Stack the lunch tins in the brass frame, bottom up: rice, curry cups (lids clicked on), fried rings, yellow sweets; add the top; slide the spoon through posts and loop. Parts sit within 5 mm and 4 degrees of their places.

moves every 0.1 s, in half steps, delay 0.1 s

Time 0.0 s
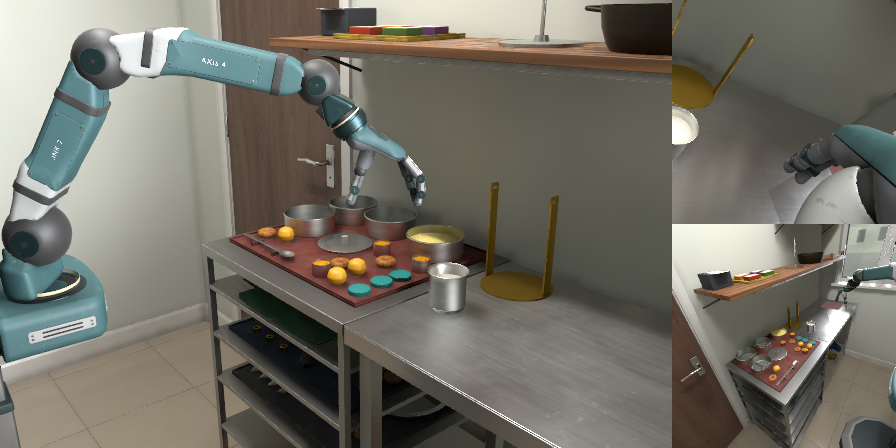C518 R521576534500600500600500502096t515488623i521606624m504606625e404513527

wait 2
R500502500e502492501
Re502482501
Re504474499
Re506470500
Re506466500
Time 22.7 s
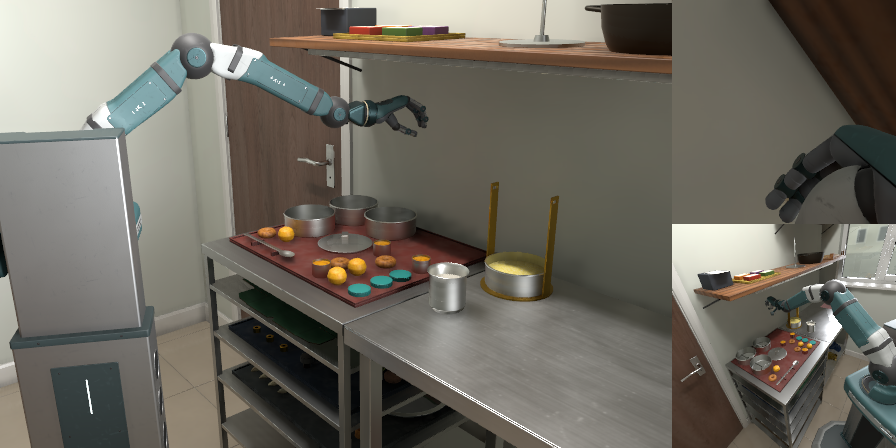C518 R543569682567568530562427528014t515532624i521561625m504561625e417519624

B500500580
B500500578
B500500575
B500500572
B500500565
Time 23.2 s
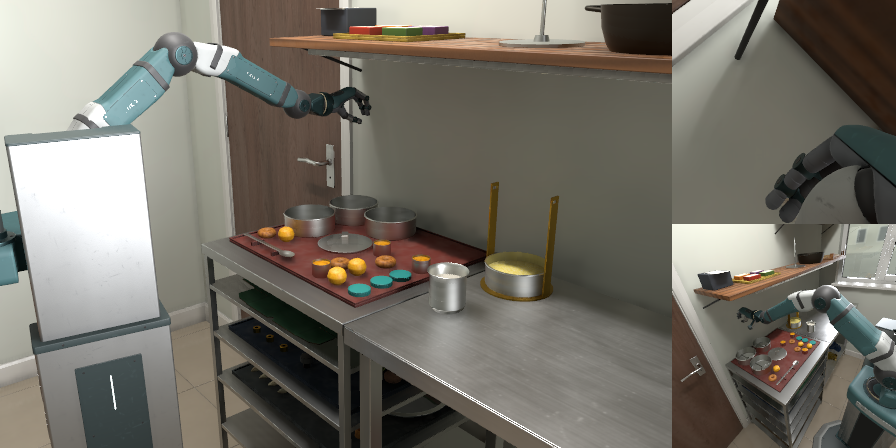C518 R506569730556568548551427544014t515532624i521561625m504561625e403519638

B500500558
B500500549
R500498500 B500500541
B500500531
R501500498 B500500521
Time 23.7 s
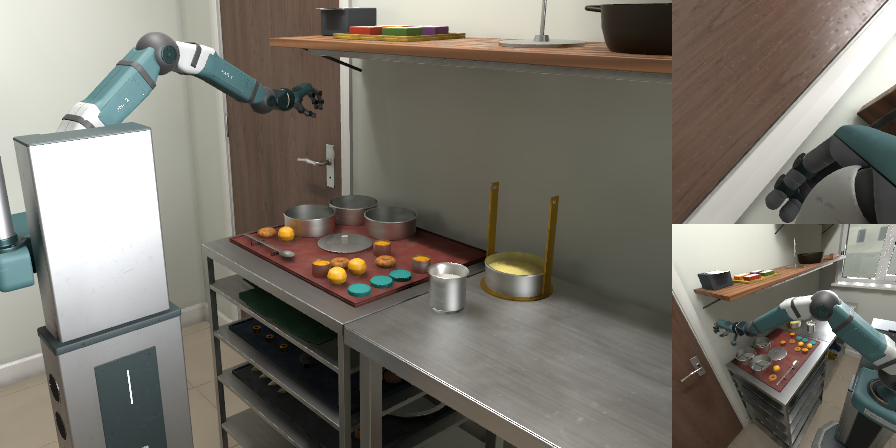C518 R476569755545568558542427553014t515532624i521561625m504561625e392519644

B500500510
R503500499 B496500502
B486500499
B473500499
B460500500
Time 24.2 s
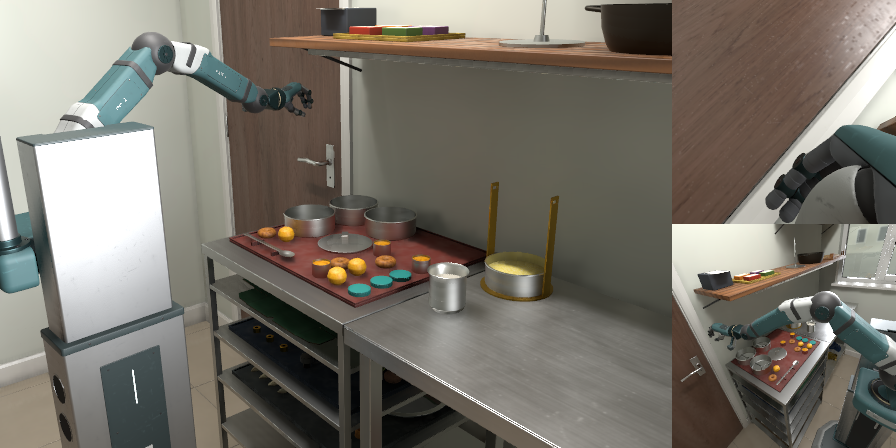C518 R473569756544568559540427555014t515532624i521561625m504561625e395519640

B450500500
B443500500
B439500499
B436500500
B437500500
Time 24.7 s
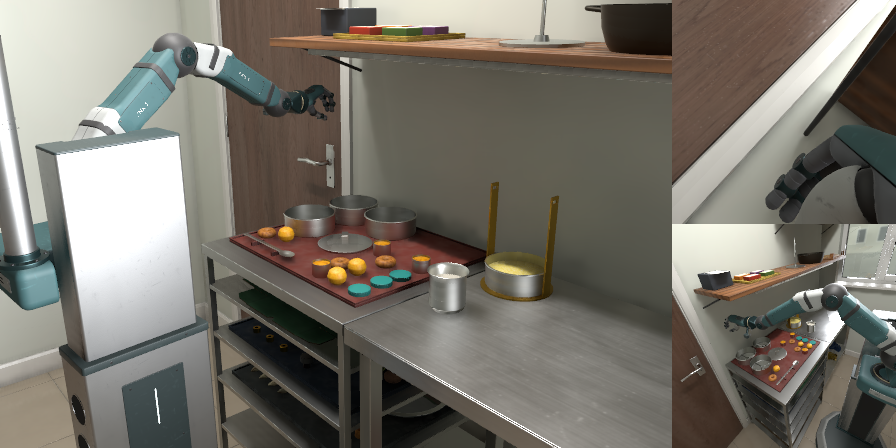C518 R496569731544568559541427554014t515532624i521561625m504561625e416519618

B441500500
B448500500
B457500500
B468500500
B480500500
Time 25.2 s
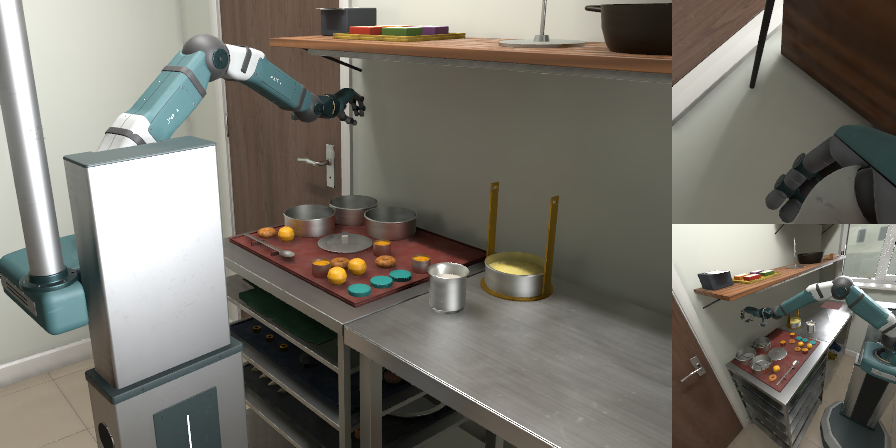C518 R513569713544568559541427554014t515532624i521561625m504561625e434519599

B492500499
B499500495
B501500488
B501500480
B500500472
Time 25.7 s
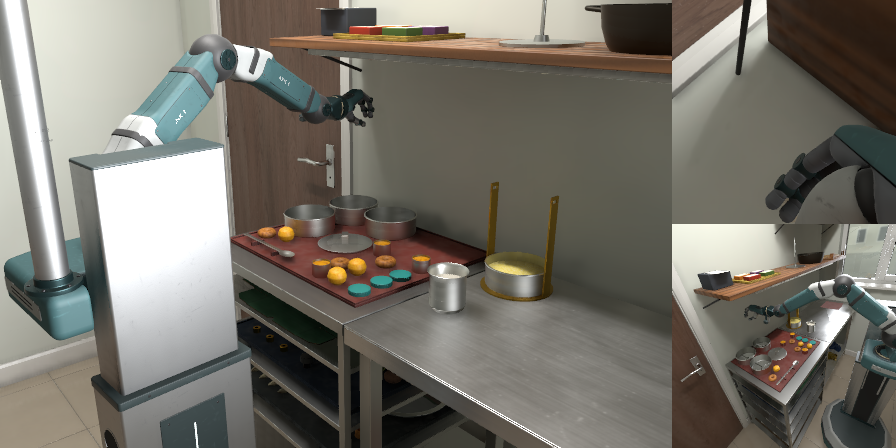C518 R519569709545568558542427553014t515532624i521561625m504561625e437519597

R503500499 B500500465
B500500458
B500500451
B500500445
R501500498 B500500440
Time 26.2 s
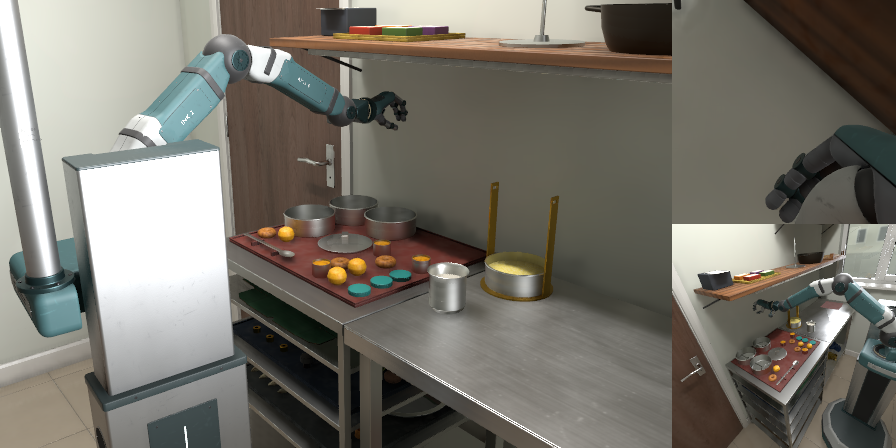C518 R545569689554568550550427546014t515532624i521561625m504561625e447519591

R501500498500500500500 B500500435
B500500429
B500500426
B500500422
B500500419
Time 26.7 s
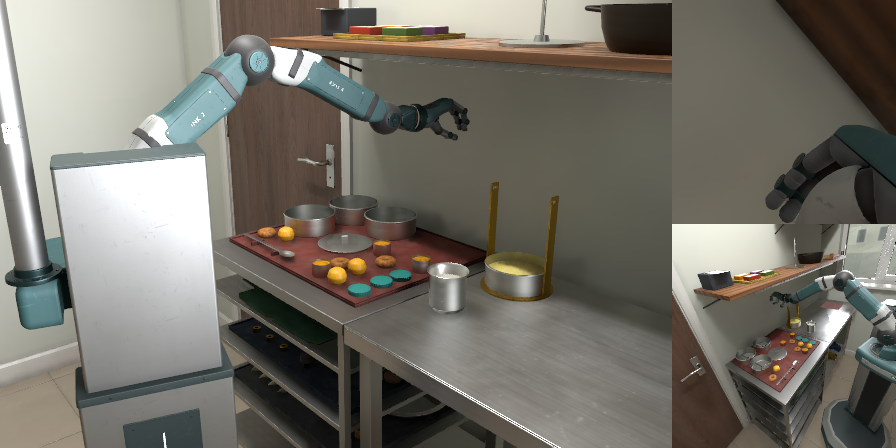C518 R580569649565568535560427532014t515532624i521561625m504561625e461519578

R501498498 B500500417
B500500416
B500500416
R500500500 B500500416
B500500416
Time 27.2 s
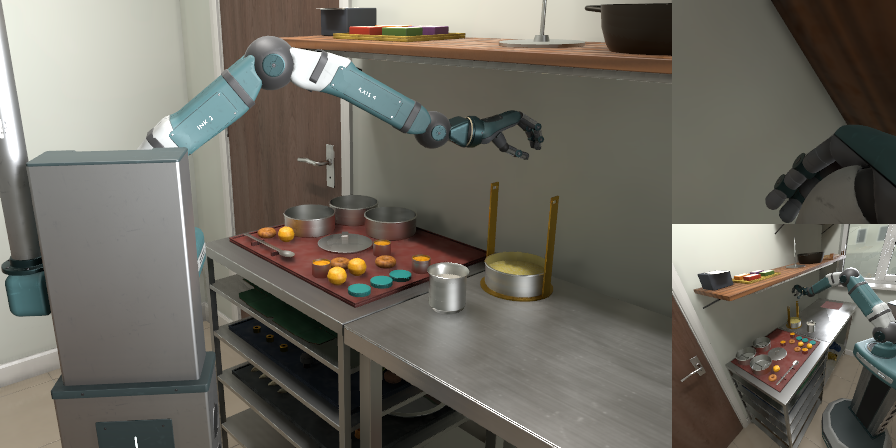C518 R608569583573568511567427510014t515532624i521561625m504561625e471519559

B500500417
B500500420
B500500423
B500500426
B500500430
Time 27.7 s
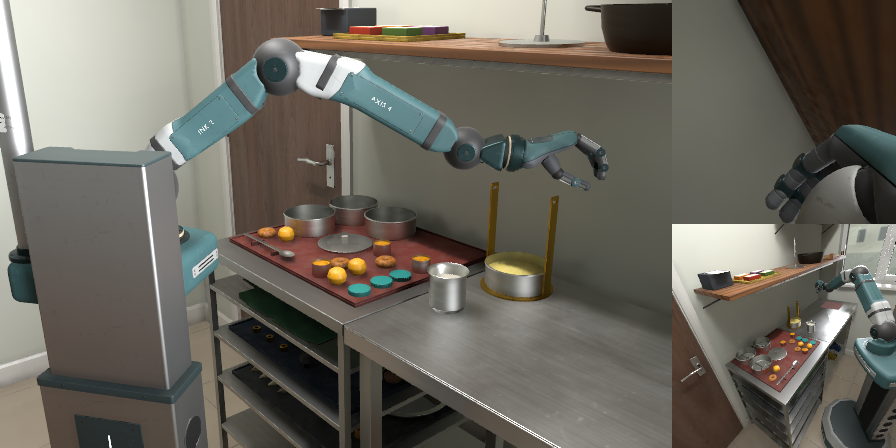C518 R614569528573568491567427492014t515532624i521561625m504561625e476519539

B500500435
R499500502 B500500441
B500500447
B500500453
B500500459
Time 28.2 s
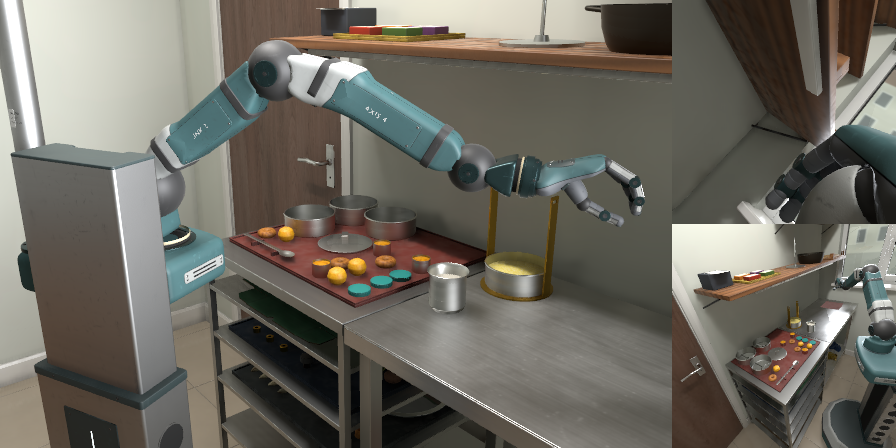C518 R607569482569568475564427477014t515532624i521561625m504561625e475519524

B500500467
R499500502 B500500474
B500500482
B500500489
R499498502
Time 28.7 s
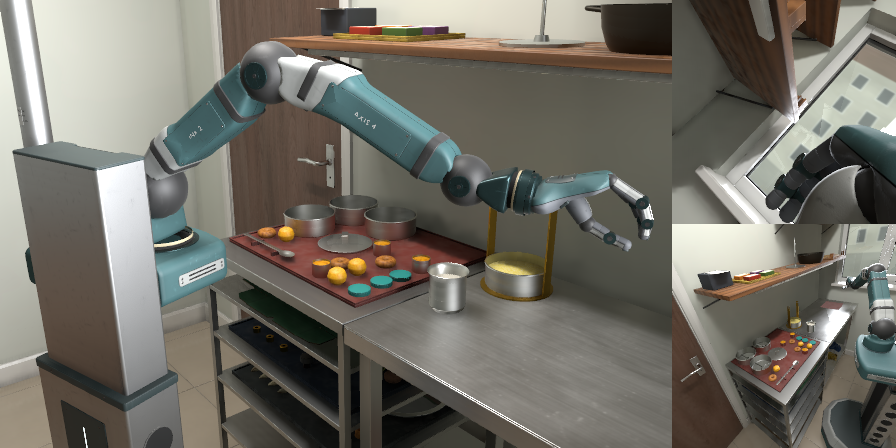C518 R601569462566568468561427471014t515532624i521561625m504561625e474519518

hold
R500500500
hold
hold
hold
R493504523501498503500
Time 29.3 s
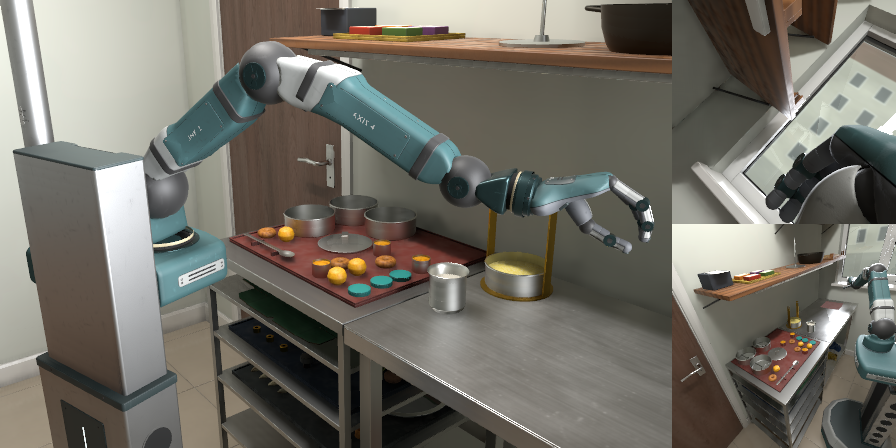C518 R600569461566568468561427470014t515532624i521561625m504561625e474519518

R485512546503494503500
R479516571503492505500
R476520587504490508500
R473522594506488508500
R471524600506488508500
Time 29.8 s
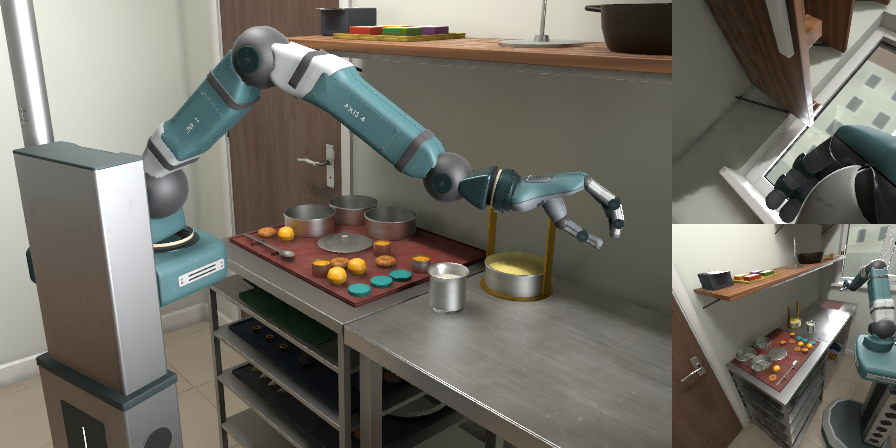C518 R595574480565572475567431473014t515532624i521561625m504561625e470511525

R471526602505486510500
R470524604505486510500
R470524604505486510500
R470526604505486510500
R472526605505484510500
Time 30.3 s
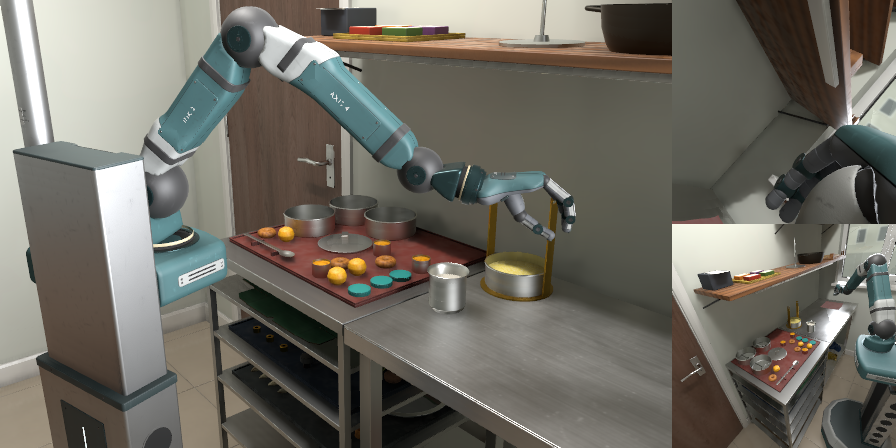C518 R587581507561578486575437479014t515532624i521561625m504561625e464505534

R472524605503484509500
R472524605503484509500
R472526605504484512500
R472526605504484512500
R470526604503482511500
